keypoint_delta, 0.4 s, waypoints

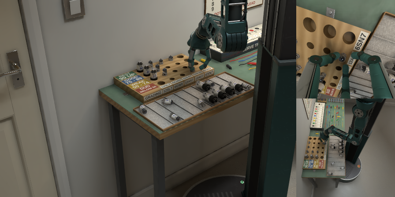R 178 794 1676, -12 99 1, 39 6 -92, 35, tips 0 -26 153, 23 13 152, -22 13 152. Base. Camera 859, -2 49 87, 100 4 0

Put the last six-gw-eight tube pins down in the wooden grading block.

R426459444517503497542500523t500500500i499499499m500500500 B500500500
